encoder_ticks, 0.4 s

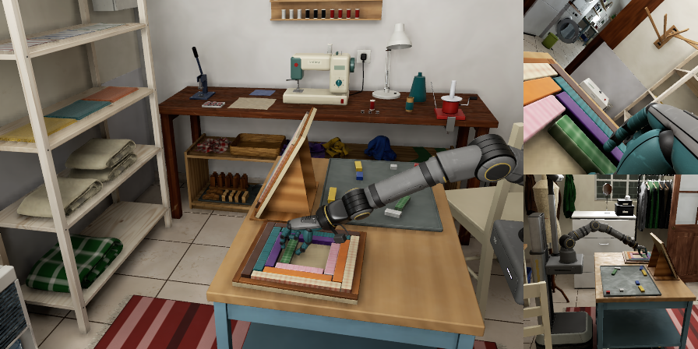R joints -31 61 -26 65 -21 6 51, 705 147 31, 34 -1 -94, 94 -5 34, 17, tips 13 18 104, 13 59 106, 5 38 53. Torso joints 468. Base. Camera 539 1178 702, 21 -89 -40, -98 -21 -3
1697,2740,1747,2788,1805,2120,2633,17,13,18,104,13,59,106,5,38,53,468,0,0,2048

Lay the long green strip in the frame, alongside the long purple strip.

1736,2765,1787,2719,1802,2154,2607,19,13,18,105,13,60,106,5,37,56,468,0,0,2048
